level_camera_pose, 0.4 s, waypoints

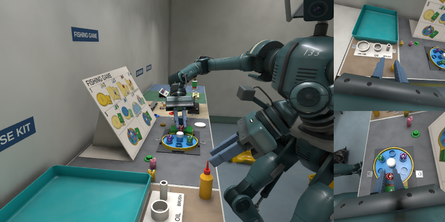R 61 312 806, 8 77 -63, -100 4 -7, 19. L 112 236 424, -71 68 18, 25 0 97, 26. Base. Camera 374, 0 30 95, 100 -1 0
R515578452508577437400504493019 L528559356429568518525500597026 B500500500

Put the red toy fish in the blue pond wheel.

R515580452508577437400504493011
